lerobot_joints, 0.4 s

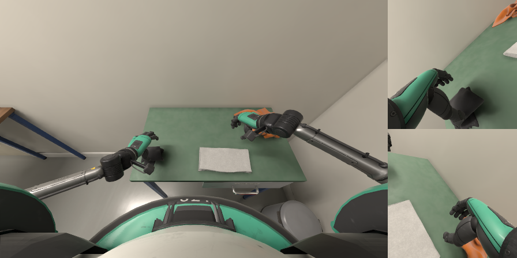R joints 10 64 -32 126 39 -50 27, 413 -198 949, 8 3 -100, 90 42 9, 46, tips 15 16 124, 21 77 125, 4 78 125, -13 78 122, -28 80 109. L joints 2 69 -49 129 -15 -42 77, 363 194 881, 26 -6 -96, -94 22 -27, 84, tips 15 3 124, 21 -96 125, 4 -96 125, -13 -97 122, -28 -97 106. Torso joints 371. Base. Head 0 53. Camera 84 0 1419, 59 0 -81, 0 -100 0
{"right_j1.pos": 9.7, "right_j2.pos": 64.4, "right_j3.pos": -31.7, "right_j4.pos": 125.9, "right_j5.pos": 38.6, "right_j6.pos": -49.6, "right_j7.pos": 27.4, "right_grip.pos": 48, "right_thumb_x.pos": 14.7, "right_thumb_y.pos": 16.1, "right_thumb_z.pos": 124.5, "right_index_x.pos": 21.1, "right_index_y.pos": 77.0, "right_index_z.pos": 125.3, "right_middle_x.pos": 4.0, "right_middle_y.pos": 77.7, "right_middle_z.pos": 125.1, "right_ring_x.pos": -12.8, "right_ring_y.pos": 78.2, "right_ring_z.pos": 121.6, "right_little_x.pos": -27.8, "right_little_y.pos": 79.5, "right_little_z.pos": 109.3, "left_j1.pos": 1.9, "left_j2.pos": 69.1, "left_j3.pos": -49.4, "left_j4.pos": 128.5, "left_j5.pos": -14.6, "left_j6.pos": -42.4, "left_j7.pos": 76.8, "left_grip.pos": 88, "left_thumb_x.pos": 15.1, "left_thumb_y.pos": 3.1, "left_thumb_z.pos": 124.3, "left_index_x.pos": 21.1, "left_index_y.pos": -96.4, "left_index_z.pos": 125.4, "left_middle_x.pos": 4.0, "left_middle_y.pos": -96.4, "left_middle_z.pos": 125.1, "left_ring_x.pos": -12.5, "left_ring_y.pos": -96.9, "left_ring_z.pos": 121.6, "left_little_x.pos": -27.7, "left_little_y.pos": -97.2, "left_little_z.pos": 106.1, "t1.pos": 370.9, "forward.pos": 0.0, "left.pos": 0.0, "turn_left.pos": 0.0, "pan.pos": 0.1, "tilt.pos": 52.7}

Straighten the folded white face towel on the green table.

{"right_j1.pos": 9.7, "right_j2.pos": 64.5, "right_j3.pos": -31.7, "right_j4.pos": 125.9, "right_j5.pos": 38.7, "right_j6.pos": -49.6, "right_j7.pos": 27.4, "right_grip.pos": 48, "right_thumb_x.pos": 14.7, "right_thumb_y.pos": 15.9, "right_thumb_z.pos": 124.5, "right_index_x.pos": 21.2, "right_index_y.pos": 76.4, "right_index_z.pos": 125.2, "right_middle_x.pos": 4.0, "right_middle_y.pos": 77.7, "right_middle_z.pos": 125.0, "right_ring_x.pos": -12.8, "right_ring_y.pos": 78.3, "right_ring_z.pos": 121.6, "right_little_x.pos": -27.8, "right_little_y.pos": 79.0, "right_little_z.pos": 109.3, "left_j1.pos": 7.1, "left_j2.pos": 68.7, "left_j3.pos": -50.9, "left_j4.pos": 128.5, "left_j5.pos": -2.4, "left_j6.pos": -44.8, "left_j7.pos": 68.4, "left_grip.pos": 88, "left_thumb_x.pos": 15.2, "left_thumb_y.pos": 3.0, "left_thumb_z.pos": 124.3, "left_index_x.pos": 21.1, "left_index_y.pos": -96.5, "left_index_z.pos": 125.4, "left_middle_x.pos": 4.0, "left_middle_y.pos": -96.5, "left_middle_z.pos": 125.2, "left_ring_x.pos": -12.5, "left_ring_y.pos": -97.0, "left_ring_z.pos": 121.6, "left_little_x.pos": -27.6, "left_little_y.pos": -97.6, "left_little_z.pos": 106.1, "t1.pos": 370.9, "forward.pos": 0.0, "left.pos": 0.1, "turn_left.pos": 0.0, "pan.pos": 0.1, "tilt.pos": 52.6}
